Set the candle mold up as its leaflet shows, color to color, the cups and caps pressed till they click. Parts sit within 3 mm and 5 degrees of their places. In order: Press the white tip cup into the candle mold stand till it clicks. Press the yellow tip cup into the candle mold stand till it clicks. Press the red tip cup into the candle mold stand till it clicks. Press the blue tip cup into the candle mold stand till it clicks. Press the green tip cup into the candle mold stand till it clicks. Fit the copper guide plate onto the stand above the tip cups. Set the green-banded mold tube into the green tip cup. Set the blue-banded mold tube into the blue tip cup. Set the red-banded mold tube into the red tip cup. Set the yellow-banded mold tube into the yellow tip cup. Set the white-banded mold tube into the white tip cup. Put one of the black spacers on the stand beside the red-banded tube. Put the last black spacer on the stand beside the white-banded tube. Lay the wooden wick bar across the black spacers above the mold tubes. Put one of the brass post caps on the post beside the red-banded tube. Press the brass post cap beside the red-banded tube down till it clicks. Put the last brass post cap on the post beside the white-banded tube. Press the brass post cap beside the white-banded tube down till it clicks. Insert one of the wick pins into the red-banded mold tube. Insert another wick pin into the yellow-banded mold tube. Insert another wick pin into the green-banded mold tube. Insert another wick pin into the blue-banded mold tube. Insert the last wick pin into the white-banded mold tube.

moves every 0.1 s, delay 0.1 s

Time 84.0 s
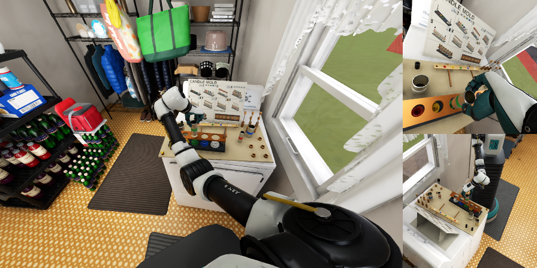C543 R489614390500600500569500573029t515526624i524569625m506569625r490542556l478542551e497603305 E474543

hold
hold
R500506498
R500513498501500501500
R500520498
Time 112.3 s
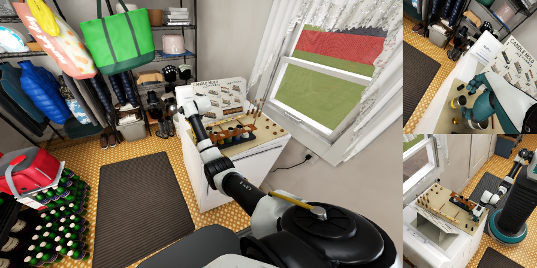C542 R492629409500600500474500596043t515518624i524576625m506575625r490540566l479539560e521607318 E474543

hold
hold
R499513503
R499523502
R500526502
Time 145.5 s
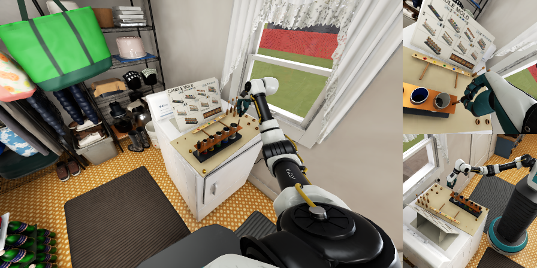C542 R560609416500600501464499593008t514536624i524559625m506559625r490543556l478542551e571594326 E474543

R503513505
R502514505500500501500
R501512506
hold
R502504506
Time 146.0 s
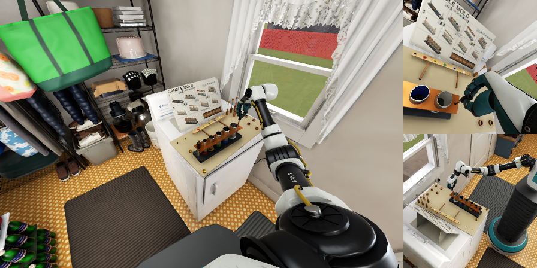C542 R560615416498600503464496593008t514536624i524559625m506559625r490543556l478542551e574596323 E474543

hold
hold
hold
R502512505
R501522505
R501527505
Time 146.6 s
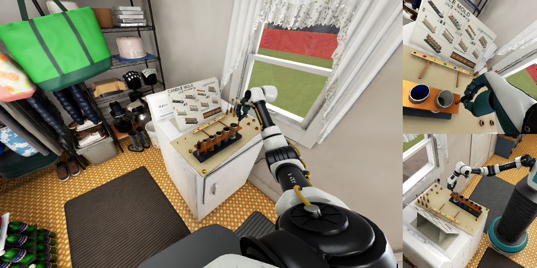C542 R560618416498600503464496593008t514536624i524559625m506559625r490543556l478542551e574597323 E474543

R502524506
R502520506
R502516506
R502510505
hold
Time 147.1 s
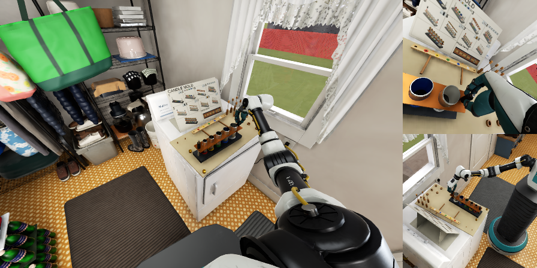C542 R560627416498600503464496593008t514536624i524559625m506559625r490543556l478542551e573600320 E474543

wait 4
R503503506
hold
hold
hold
R503502505t501506498i499496499m500497499
Rt500501500i500499500m500499500
Rt500498500i500502500m500502500
Rt500496500i500504500m500504500
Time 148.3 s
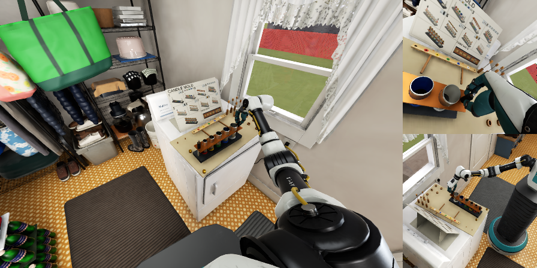C542 R560627416497600503464496593010t514535624i524560626m506560625r490543556l478542551e573601320 E474543

R502502505t500489500i500511500m500511500r500499502l500499501
Rt500488501i500513500m500513500r500497503l501497503
Ri500509500m500508500r500498506l501498505
Ri500503500r500499504
Rt501499500l500500502
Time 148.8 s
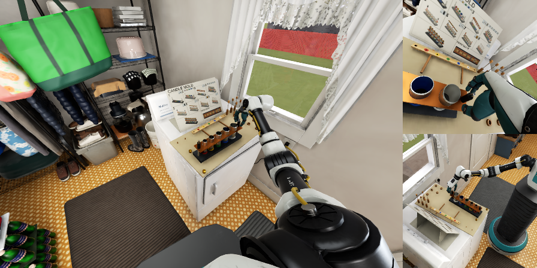C542 R560627416498600503464496593035t514523625i524572625m506573625r490540559l478539554e573601320 E474543

Ri500499500r500501504l500501503
R502501506
hold
R502495506r500500502l500500501
R502486506r500499501
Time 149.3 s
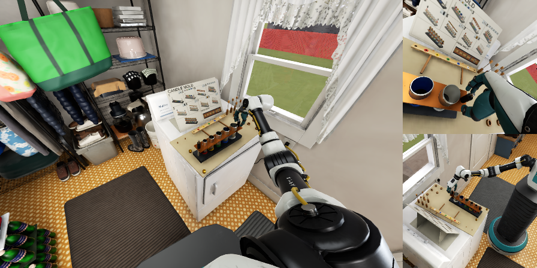C542 R560627416498600503464496593035t515522625i524572626m506572625r490541565l478540558e573601320 E474543

R501473507
R500463509l501499501
R497466518
R491484530
R487505536
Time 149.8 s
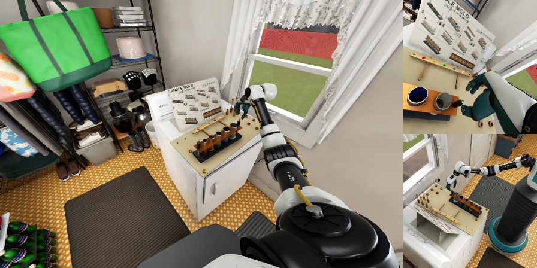C542 R559613418498600503464496593035t515522625i524572626m506572625r490540566l479539559e571595325 E474543

R489520534
R495527526499501499500
R500528517
R503521511
R505514507
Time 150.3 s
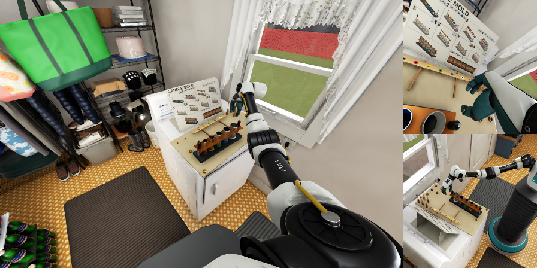C542 R554619429498600503465497593035t515522625i524572626m506572625r490540566l479539559e557586333 E474543

R504508507
hold
hold
hold
hold
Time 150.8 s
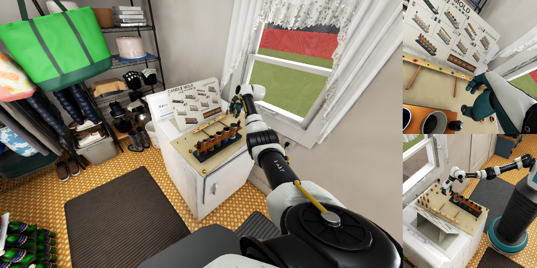C542 R554621429498600503465497594035t515522625i524572626m506572625r490540566l479539559e557587333 E474543

R503505508
hold
hold
R503505508
hold
hold
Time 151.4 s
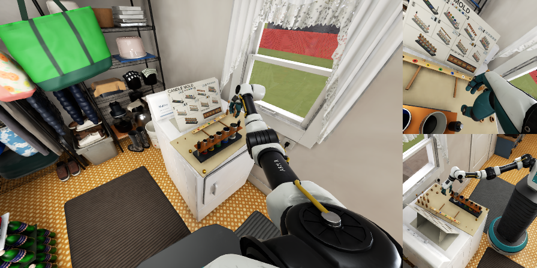C542 R554621430498600503465497594035t515522625i524572626m506572625r490540566l479539559e556586334 E474543

B500498502
R503505507 B498494509
B495487519
B492480530
B490473539
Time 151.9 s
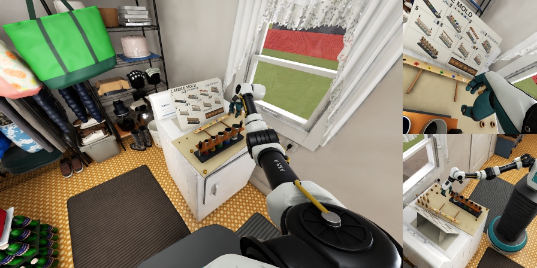C542 R554620430498600503465496593035t515522625i524572626m506572625r490540566l479539559e558586333 E474543

R507509508 B489468547
R505510508 B488463553
R503511508 B487460558
R504512507 B487458561
R505512505497501500500 B487457562
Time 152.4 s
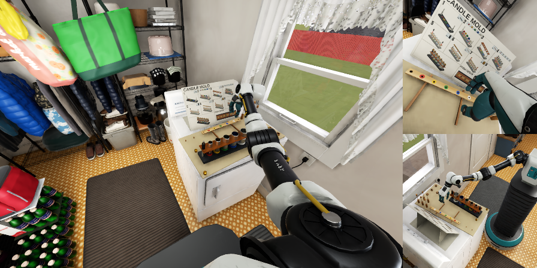C543 R554621429498600503465496593035t515522625i524572626m506572625r490540566l479539559e556586332 E474543

R502497499501499501500 B489455565
R511486489503499501500 B488460557
R508486484 B487464551
R499495488 B487469545
R496502496 B490475539
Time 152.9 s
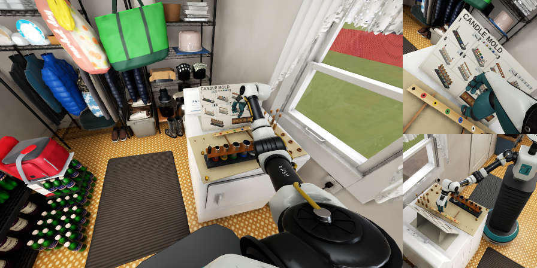C543 R557620423498600503464496593035t515522625i524572626m506572625r490540566l479539559e566593322 E474543

B494482530
R498503503 B497488519
B498494508
hold
hold
